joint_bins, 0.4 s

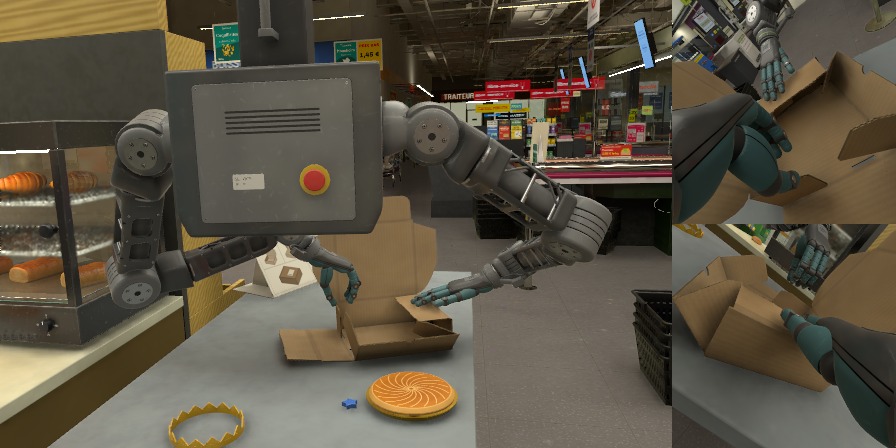R joints 5 57 -26 84 116 -69 -100, 403 -332 854, 1 30 -96, 5 95 30, 29, tips 55 104 74, 27 143 97, 5 154 102, -18 145 97. L joints 19 26 -57 119 32 -62 -8, 356 -59 931, 10 -8 -99, -32 94 -11, 25, tips 15 -27 124, 21 -67 125, 5 -66 125, -13 -67 122. Torso joints 455. Base. Camera -947 -169 1344, 98 9 -17, 8 -100 -4

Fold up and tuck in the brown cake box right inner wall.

128 128 128 128 128 128 128 70 128 128 128 127 128 127 128 129 127 128 128 128 103 127 100 165 51 112 150 66 128 128 128 128 128 128 128 128 128 128 128 128 128 128 128 128
